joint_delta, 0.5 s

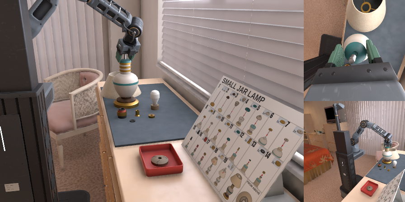R joints 80 33 92 38 69 58, 247 -444 258, 54 23 -81, 39 -92 0, 57. Torso joints 512. Base. Camera -1107 -350 498, 93 -16 -33, -17 -99 0

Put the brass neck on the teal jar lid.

R500497499499504503514 B500500500
